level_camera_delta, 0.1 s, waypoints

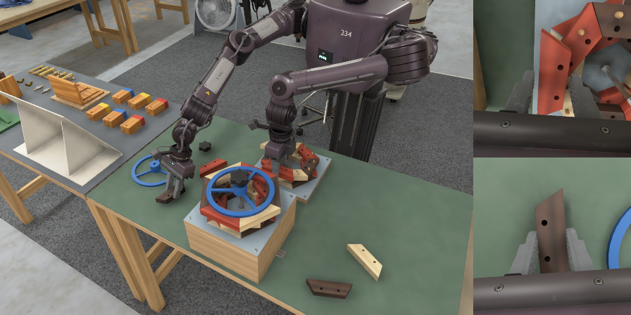R -250 797 767, -29 91 -28, -70 -1 71, 32. L 94 739 795, 0 100 0, 53 0 85, 41. Base. Camera 822, -4 65 76, 100 5 0

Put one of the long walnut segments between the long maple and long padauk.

R505464502500500499469 L502466494500499500511 B500500500
